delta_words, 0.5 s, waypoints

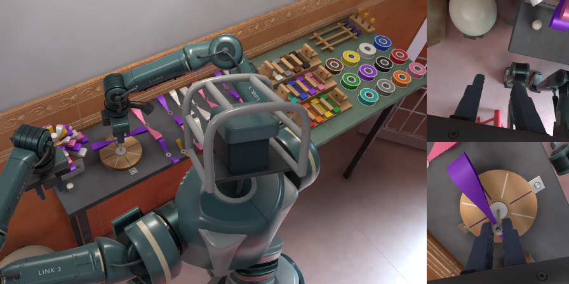R -163 1075 818, 0 100 0, 28 0 -96, 13. L -299 994 575, 0 100 1, 82 0 57, 35. Base. Camera 1943, 9 79 60, 99 -11 0

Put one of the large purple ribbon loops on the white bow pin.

R down 17 tipaway 0 close 1 L right 0 B500500500
